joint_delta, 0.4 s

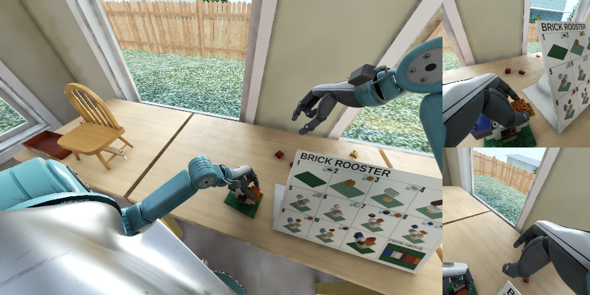R joints 82 5 -44 85 62 -87 34, 540 66 346, -21 31 -93, 82 57 0, 27, tips 15 18 125, 16 75 126, 6 43 74. L joints 5 21 -16 132 24 -69 53, 426 101 108, 6 -64 -77, -99 -14 4, 16, tips 18 -25 125, 17 -65 126, 7 -45 62. Torso joints 252. Base. Head 36 46. Camera 155 47 585, 56 41 -72, 59 -81 0

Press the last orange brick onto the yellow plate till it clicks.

R501499500498500500500499t500500500m500500499 L492504502493500510495485t500481495i502518494m500500501 B500500500
